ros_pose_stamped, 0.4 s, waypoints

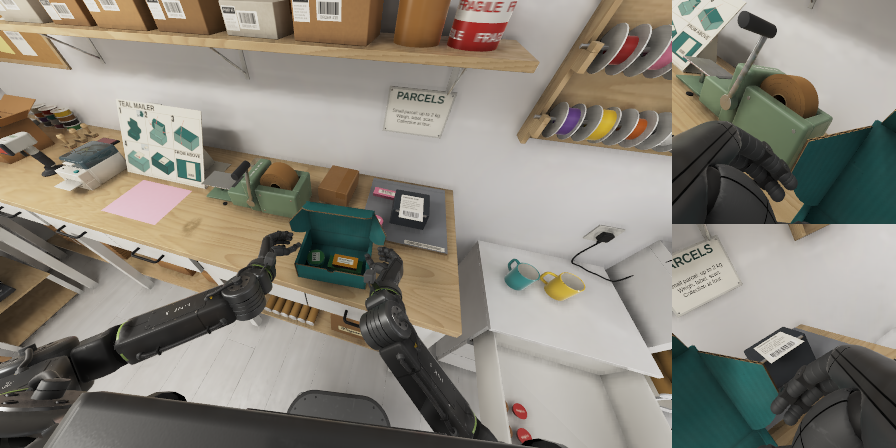R 457 -59 1001, 77 49 -41, 53 -85 -1, 25, tips 13 21 105, 18 58 106, 3 59 105, -11 58 102, -23 59 92. L 480 160 999, 66 -63 -41, -69 -72 0, 25, tips 13 -20 105, 18 -58 106, 3 -58 106, -11 -59 102, -23 -60 92. Base. Head 6 49. Camera 129 9 1483, 66 6 -75, 10 -100 0
right_pose: {position: {x: 0.4568, y: -0.0593, z: 1.0014}, orientation: {x: -0.807, y: -0.230, z: -0.521, w: 0.154}}
right_gripper: {position: 0.0250}
right_thumb: {thumb_x: 0.0127, thumb_y: 0.0207, thumb_z: 0.1047}
right_index: {index_x: 0.0176, index_y: 0.0582, index_z: 0.1055}
right_middle: {middle_x: 0.0032, middle_y: 0.0585, middle_z: 0.1055}
right_ring: {ring_x: -0.0107, ring_y: 0.0583, ring_z: 0.1022}
right_little: {little_x: -0.0233, little_y: 0.0589, little_z: 0.0921}
left_pose: {position: {x: 0.4799, y: 0.1596, z: 0.9993}, orientation: {x: 0.780, y: -0.311, z: 0.503, w: 0.203}}
left_gripper: {position: 0.0253}
left_thumb: {thumb_x: 0.0128, thumb_y: -0.0203, thumb_z: 0.1047}
left_index: {index_x: 0.0178, index_y: -0.0583, index_z: 0.1056}
left_middle: {middle_x: 0.0035, middle_y: -0.0580, middle_z: 0.1055}
left_ring: {ring_x: -0.0106, ring_y: -0.0588, ring_z: 0.1019}
left_little: {little_x: -0.0229, little_y: -0.0600, little_z: 0.0917}
base: {forward: 0.0000, left: 0.0000, turn_left: 0.000}
head: {pan: 0.098, tilt: 0.851}

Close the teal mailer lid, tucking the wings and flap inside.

right_pose: {position: {x: 0.4724, y: -0.0886, z: 1.0352}, orientation: {x: -0.779, y: -0.256, z: -0.542, w: 0.180}}
right_gripper: {position: 0.0259}
right_thumb: {thumb_x: 0.0128, thumb_y: 0.0202, thumb_z: 0.1047}
right_index: {index_x: 0.0176, index_y: 0.0585, index_z: 0.1055}
right_middle: {middle_x: 0.0032, middle_y: 0.0589, middle_z: 0.1054}
right_little: {little_x: -0.0236, little_y: 0.0607, little_z: 0.0921}
left_pose: {position: {x: 0.5030, y: 0.1856, z: 1.0343}, orientation: {x: 0.748, y: -0.340, z: 0.518, w: 0.238}}
left_gripper: {position: 0.0256}
left_thumb: {thumb_x: 0.0129, thumb_y: -0.0203, thumb_z: 0.1046}
left_index: {index_x: 0.0177, index_y: -0.0578, index_z: 0.1057}
left_middle: {middle_x: 0.0035, middle_y: -0.0575, middle_z: 0.1056}
left_ring: {ring_x: -0.0106, ring_y: -0.0592, ring_z: 0.1019}
left_little: {little_x: -0.0229, little_y: -0.0608, little_z: 0.0913}
base: {forward: 0.0000, left: 0.0001, turn_left: 0.000}
head: {pan: 0.097, tilt: 0.850}
